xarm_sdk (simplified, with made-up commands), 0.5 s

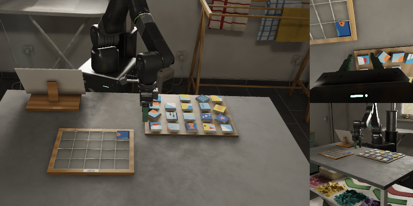R 492 382 80, 0 0 -100, -93 -37 0, 55. Base. Camera 1543 731 862, -80 -24 -55, -32 94 6
arm.set_servo_cartesian([491.6, 381.9, 80.2, 180.0, 0.0, -68.2])
arm.set_gripper_position(428)
base.move(0.0, 0.0, 0.0)

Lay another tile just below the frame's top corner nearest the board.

arm.set_servo_cartesian([391.4, 450.8, 65.8, 179.9, -0.1, -68.7])
base.move(0.1, 0.0, 0.0)
